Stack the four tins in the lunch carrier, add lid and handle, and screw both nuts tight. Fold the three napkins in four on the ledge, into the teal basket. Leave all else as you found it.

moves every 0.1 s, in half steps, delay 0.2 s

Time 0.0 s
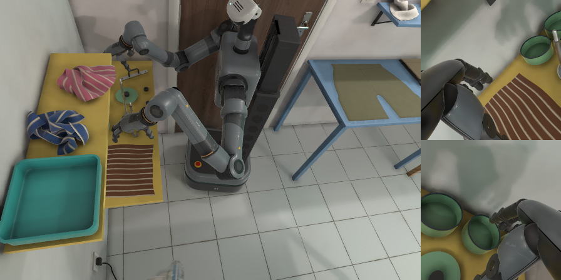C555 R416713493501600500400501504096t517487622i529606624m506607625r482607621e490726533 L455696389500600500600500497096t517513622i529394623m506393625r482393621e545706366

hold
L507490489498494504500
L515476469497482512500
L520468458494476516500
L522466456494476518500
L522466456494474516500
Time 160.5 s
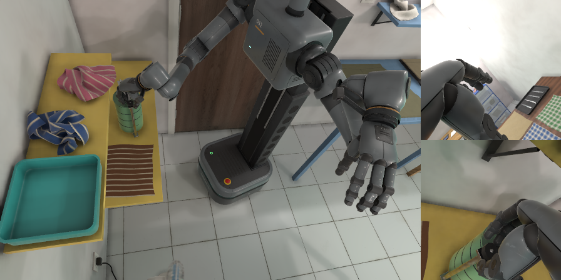C555 R445695425496600502407496536032t517522623i526571625m506571624r487540567e506676495 L584608308484587453527550582096t517513622i529394623m506393625r482393621e647654364

R500500500500460500500
R502500500500462500500
R502500500500462500500
R500500500498462500500
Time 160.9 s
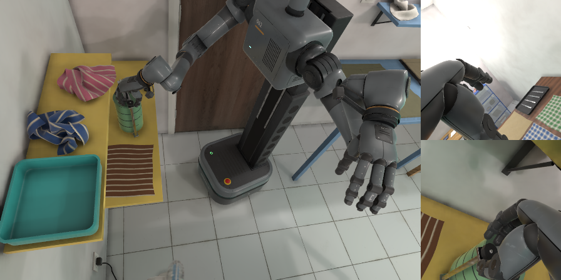C555 R446695425495600501400495508032t517522623i526571625m506571624r487540567e505677503 L584608308484587452527550582096t517513622i529394623m506393625r482393621e647654364

R500500502498462500500
R500500502500462500500
R502500502500462498500
R502500500500462498500
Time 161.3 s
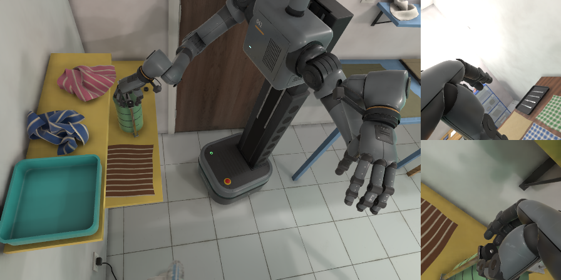C555 R446695425495600499402495479032t517522623i526571625m506571624r487540567e504678511 L584608308484587452527550582096t517513622i529394623m506393625r482393621e647654364

R500500502500462500500e490492535
R500500502500462500500
R500500502498460500500
R500500500498460500500
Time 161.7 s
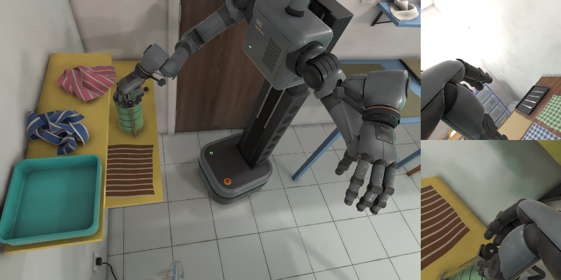C555 R446695425496600498412496453032t517522623i526571625m506571624r487540567e502677517 L584608308484587453527550582096t517513622i529394623m506393625r482393621e647654364

R500500502500462500500
R500498502500462500500
R500498502500462500500
R500500500498462498500
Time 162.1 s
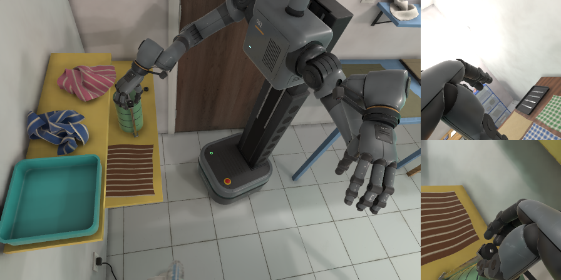C555 R446695426497600497430496429032t517522623i526571625m506571624r487540567e501674522 L584608308484587452527550582096t517513622i529394623m506393625r482393621e647654364

R500500500498462498500
R500500502500462500500
R500498502500462500500
R500498502500462500500
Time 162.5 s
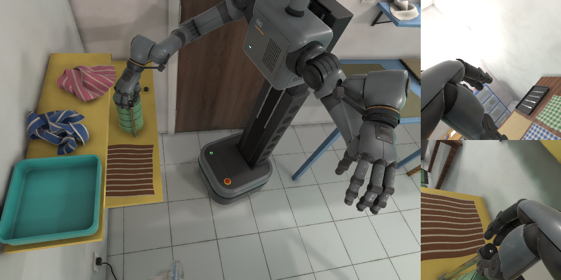C555 R446695425498600496453495412032t517522623i526571625m506571624r487540567e498671525 L584608308484587452527550582096t517513622i529394623m506393625r482393621e647654364

R500500502500462500500
R500500500500470500500
R500498500
hold
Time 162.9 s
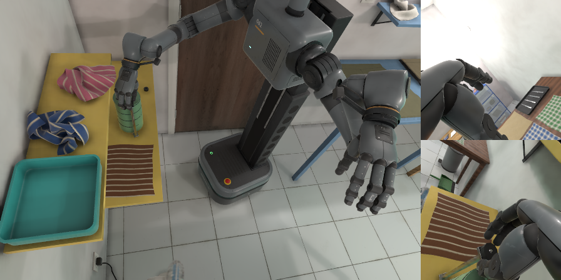C555 R446695426499600496476496403032t517522623i526571625m506571624r487540567e496668525 L584608308484587452527550582096t517513622i529394623m506393625r482393621e647654364

R500500500500500500500
hold
R500500500
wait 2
R500502502
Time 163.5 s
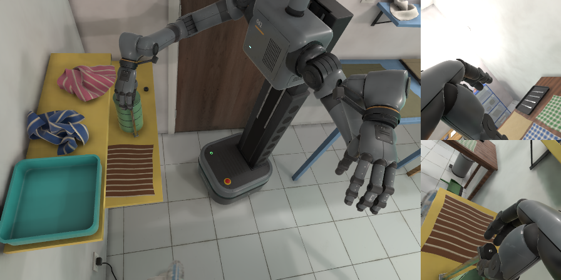C555 R446695426499600496483495402032t517522623i526571625m506571624r487540567e495667525 L584608308484587452527550582096t517513622i529394623m506393625r482393621e647654364

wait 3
Rt500504501i499494500m500496501
hold
Rt500504500i499494500m500495500
Rt500506500i499494500m500494500
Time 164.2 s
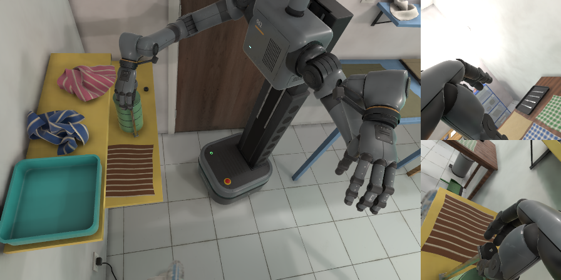C555 R446695426499600496482495402028t517524624i525568625m506569625r487540567e495668525 L584608308484587452527550582096t517513622i529394623m506393625r482393621e647654364

Rt500501500i499494500m500494500
Ri499494500m500495500
Rt500504499i500498499m500499499
R500500502500502498500t501511497i500496498m500497498r500501499
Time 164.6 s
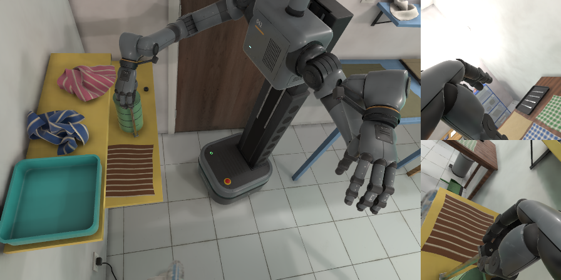C555 R446695426499600495482495402020t517526624i525562625m506563625r487540567e495668525 L584608308484587452527550582096t517513622i529394623m506393625r482393621e647654364

R500500502500516498500t501519495i499493497m500494497r500500497
R500500500500530500500t502521494i499490497m500491497
R500498500500536502500r500500497
R498498500500538500500r500500497
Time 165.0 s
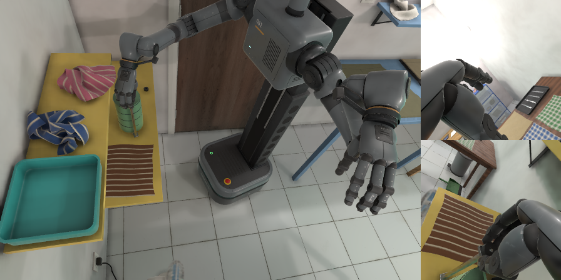C555 R446695426500600496475496403017t517529623i525561625m506563624r487540565e496669525 L584608308484587452527550582096t517513622i529394623m506393625r482393621e647654364

R498500500500540500500t501513497i499493498m500493497r500500497
R500500500500540500500r500500497
R500500500500538500500r500500497
R500500500500538500500
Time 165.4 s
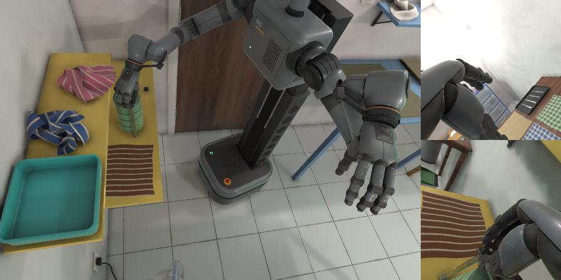C555 R446695426498600496448496415016t517529624i525561625m506563625r487540561e499672525 L584608308484587452527550582096t517513622i529394623m506393625r482393621e647654364

R500500500500538502500r500501498
R500500500500538502500
R500500500500538500500r500501499
R500500500502538500500
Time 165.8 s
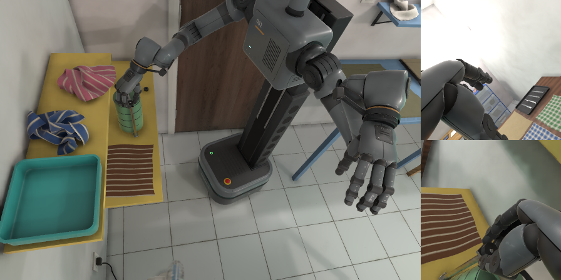C555 R446695426497600496426495433016t516529624i525560625m506563625r487541558e502676521 L584608308484587452527550582096t517513622i529394623m506393625r482393621e647654364

R500500500502538500500r500501499
R500500500500540500500
R500500500500540500500
R500498500500538500500
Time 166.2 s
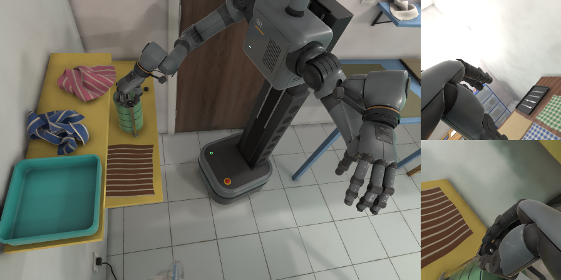C555 R446695425496600498410496457016t516529624i525561625m506563625r487542557e503677515 L584608308484587452527550582096t517513622i529394623m506393625r482393621e647654364

R500498500500538500500
R500498500502538500500
R500498500502538500500
R500500500500538500500
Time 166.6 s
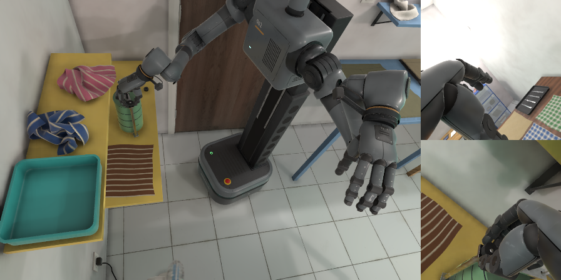C555 R446695425496600499401496485017t516529624i525561625m506563625r487542557e504678508 L584608308484587452527550582096t517513622i529394623m506393625r482393621e647654364

R500498500500538500500e499492468
R500498500500538500500
R500498500500538500500t503513496r500501500
R500498502500538500500
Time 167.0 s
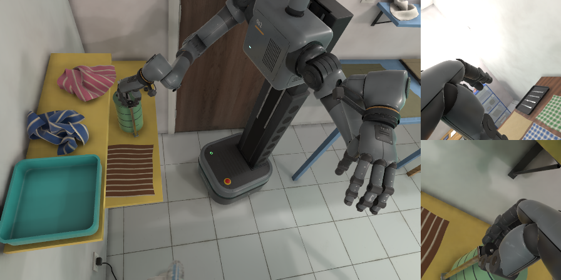C555 R445695425496600500401496513017t516529624i525560625m506563625r487542557e505676500 L584608308484587452527550582096t517513622i529394623m506393625r482393621e647654364

R500498500502538500500
R500498500502536502500
R500498500500524502500
Rt502514496
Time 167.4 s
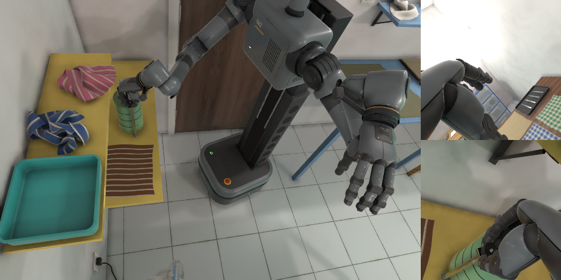C555 R445695425497600502409496541016t517529624i525561625m506563625r486543557e506674492 L584608308484587452527550582096t517513622i529394623m506393625r482393621e647654364

Rt502513497
hold
hold
hold
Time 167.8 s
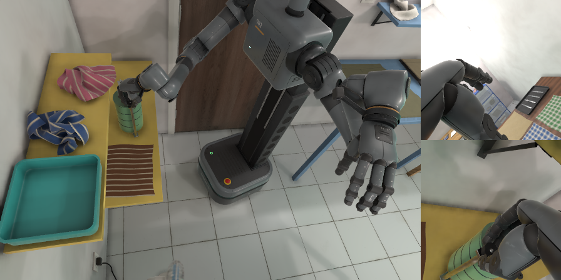C555 R445695426496600502412496547017t517529624i525560625m506563625r486543557e506674491 L584608308484587452527550582096t517513622i529394623m506393625r482393621e647654364

hold
R500496500
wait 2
Rt501510497i500495498m500495498
Rt500503499i500498499m500498499
Rt500499500i500501500m500501500
R502496498t500499500i500501500
Rt500499500i500502500m500502500
Rt500498500i500503500m500502500
